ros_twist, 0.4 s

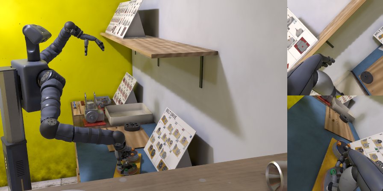R 294 -519 849, 3 4 -100, 70 71 4, 10, tips 18 29 106, 17 65 108, 6 43 72, -10 40 63, -22 40 57. L 470 71 1373, 25 -6 -97, -85 46 -24, 96, tips 15 12 123, 21 -106 124, 4 -106 125, -13 -107 122, -28 -104 102. Camera -460 -1789 1609, 56 79 -26, 81 -58 -1

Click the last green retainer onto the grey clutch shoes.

right_twist: {linear: {x: 0.000, y: 0.000, z: 0.000}, angular: {x: 0.00, y: 0.00, z: 0.00}}
right_gripper: {position: 0.001}
right_thumb: {thumb_x: 0.000, thumb_y: 0.009, thumb_z: 0.000}
right_index: {index_x: 0.004, index_y: -0.015, index_z: 0.001}
right_middle: {middle_x: 0.000, middle_y: 0.000, middle_z: 0.000}
right_ring: {ring_x: 0.000, ring_y: 0.000, ring_z: 0.003}
right_little: {little_x: 0.001, little_y: 0.000, little_z: 0.004}
left_twist: {linear: {x: 0.000, y: 0.000, z: 0.000}, angular: {x: 0.00, y: 0.00, z: 0.00}}
left_gripper: {position: 0.096}
left_thumb: {thumb_x: 0.000, thumb_y: 0.000, thumb_z: 0.000}
left_index: {index_x: 0.000, index_y: 0.000, index_z: 0.000}
left_middle: {middle_x: 0.000, middle_y: 0.000, middle_z: 0.000}
left_ring: {ring_x: 0.000, ring_y: 0.000, ring_z: 0.000}
left_little: {little_x: 0.000, little_y: 0.000, little_z: 0.000}
